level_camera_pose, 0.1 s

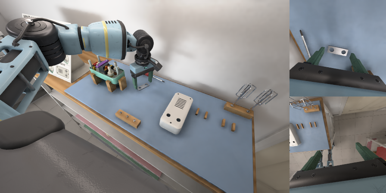R 445 131 48, -1 100 0, 91 0 -42, 110. L -9 387 443, 0 100 -1, -81 0 -58, 81. Base. Head 25 48. Camera 428, 0 74 67, 100 0 0
R611533262499600500591500458110 L498597361500600499419500442081 B500500500 E500500

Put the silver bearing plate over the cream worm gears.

L498600361500600499419499441081 E499500
